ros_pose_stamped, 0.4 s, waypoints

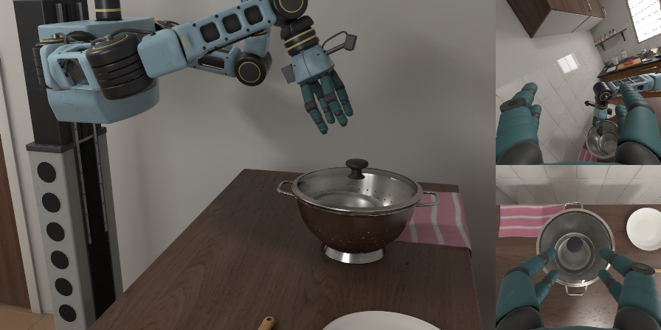R 642 -231 266, 43 -1 -90, 0 -100 1, 60, tips 19 -38 131, 19 38 131, -19 39 131, -19 -39 131. L 463 -12 590, 53 -85 5, -73 -49 -48, 112, tips 19 66 131, 19 -66 131, -19 -66 131, -19 66 131. Camera 780 -1188 496, -29 90 -31, 95 30 -2
right_pose: {position: {x: 0.6423, y: -0.2313, z: 0.2664}, orientation: {x: 0.975, y: 0.000, z: 0.222, w: 0.007}}
right_gripper: {position: 0.0602}
right_thumb: {thumb_x: 0.0187, thumb_y: -0.0382, thumb_z: 0.1310}
right_index: {index_x: 0.0186, index_y: 0.0383, index_z: 0.1311}
right_middle: {middle_x: -0.0186, middle_y: 0.0388, middle_z: 0.1307}
right_ring: {ring_x: -0.0186, ring_y: -0.0386, ring_z: 0.1311}
left_pose: {position: {x: 0.4632, y: -0.0115, z: 0.5903}, orientation: {x: 0.502, y: -0.473, z: 0.701, w: 0.183}}
left_gripper: {position: 0.1117}
left_thumb: {thumb_x: 0.0186, thumb_y: 0.0661, thumb_z: 0.1310}
left_index: {index_x: 0.0186, index_y: -0.0661, index_z: 0.1310}
left_middle: {middle_x: -0.0186, middle_y: -0.0661, middle_z: 0.1310}
left_ring: {ring_x: -0.0186, ring_y: 0.0661, ring_z: 0.1310}

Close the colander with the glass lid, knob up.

right_pose: {position: {x: 0.6081, y: -0.2326, z: 0.3031}, orientation: {x: 0.976, y: 0.000, z: 0.218, w: 0.007}}
right_gripper: {position: 0.0599}
right_thumb: {thumb_x: 0.0187, thumb_y: -0.0378, thumb_z: 0.1309}
right_index: {index_x: 0.0186, index_y: 0.0385, index_z: 0.1312}
right_middle: {middle_x: -0.0186, middle_y: 0.0393, middle_z: 0.1313}
right_ring: {ring_x: -0.0186, ring_y: -0.0382, ring_z: 0.1311}
left_pose: {position: {x: 0.4634, y: -0.0115, z: 0.5903}, orientation: {x: 0.502, y: -0.472, z: 0.701, w: 0.183}}
